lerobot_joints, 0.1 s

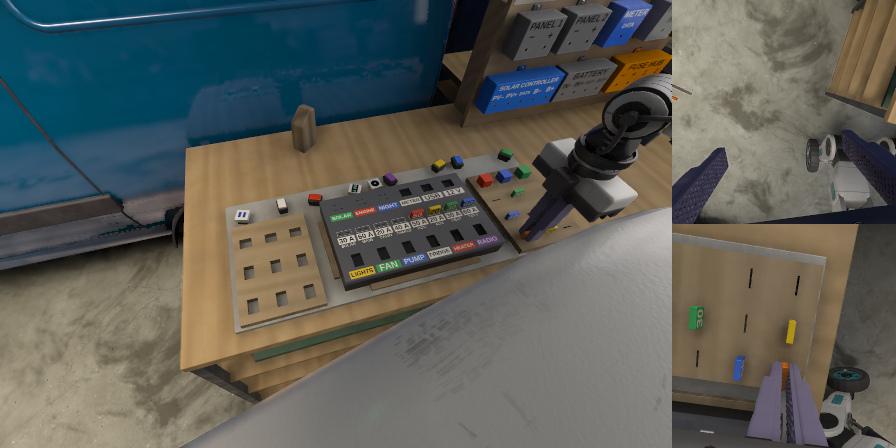R joints 76 110 -94 119 -94 73 -68, 251 -512 41, 0 0 -100, -98 21 0, 6. L joints 122 79 -94 111 -73 114 -133, 349 400 276, 0 0 -100, 20 -98 0, 128. Torso joints 286. Base. Head -28 53. Camera 135 -35 505, 53 -28 -80, -47 -88 0
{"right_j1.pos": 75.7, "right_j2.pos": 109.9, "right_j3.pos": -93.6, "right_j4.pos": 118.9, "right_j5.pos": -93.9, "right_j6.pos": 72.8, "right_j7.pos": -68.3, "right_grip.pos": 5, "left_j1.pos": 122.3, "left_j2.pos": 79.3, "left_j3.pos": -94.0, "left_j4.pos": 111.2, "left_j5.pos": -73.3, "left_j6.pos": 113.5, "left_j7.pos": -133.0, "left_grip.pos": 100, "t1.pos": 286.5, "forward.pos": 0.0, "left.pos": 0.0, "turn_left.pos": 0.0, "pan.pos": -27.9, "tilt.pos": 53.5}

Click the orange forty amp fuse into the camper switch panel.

{"right_j1.pos": 78.2, "right_j2.pos": 110.8, "right_j3.pos": -88.8, "right_j4.pos": 120.6, "right_j5.pos": -91.3, "right_j6.pos": 79.4, "right_j7.pos": -67.8, "right_grip.pos": 0, "left_j1.pos": 122.5, "left_j2.pos": 79.1, "left_j3.pos": -93.9, "left_j4.pos": 111.0, "left_j5.pos": -73.2, "left_j6.pos": 113.7, "left_j7.pos": -133.0, "left_grip.pos": 100, "t1.pos": 284.6, "forward.pos": 0.0, "left.pos": 0.0, "turn_left.pos": 0.0, "pan.pos": -28.0, "tilt.pos": 53.5}
